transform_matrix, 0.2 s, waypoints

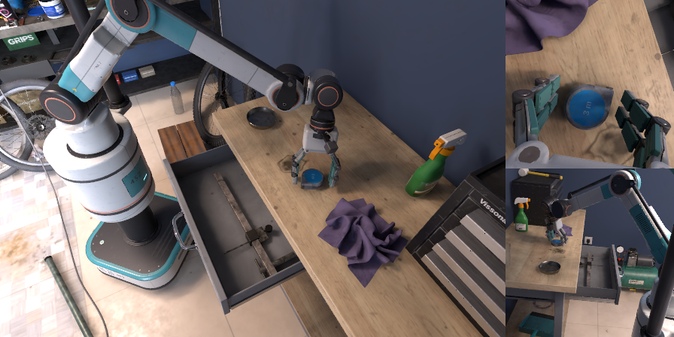R 777 34 180, 7 -33 -94, -98 -21 0, 92. Camera 783 -531 873, -21 61 -77, 95 32 -1
matrix: 0.196 -0.978 0.069 0.777 -0.920 -0.208 -0.331 0.034 0.338 0.001 -0.941 0.180; gripper: 0.092

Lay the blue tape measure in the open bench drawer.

matrix: 0.196 -0.978 0.069 0.777 -0.920 -0.208 -0.331 0.034 0.338 0.001 -0.941 0.181; gripper: 0.052
